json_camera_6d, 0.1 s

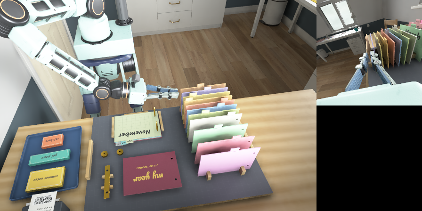R 61 -51 889, 97 5 26, 15 71 -69, 11. Base. Camera 745, -5 -69 -72
{"arm": {"position": [0.061, -0.051, 0.889], "rotation": [0.212, -0.706, -0.675, 0.149, 0.706, -0.692], "gripper": 0.011}, "base": [0.000, 0.000, 0.000]}

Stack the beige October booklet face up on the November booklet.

{"arm": {"position": [0.065, -0.050, 0.890], "rotation": [0.212, -0.706, -0.676, 0.149, 0.707, -0.692], "gripper": 0.011}, "base": [0.000, 0.000, 0.000]}
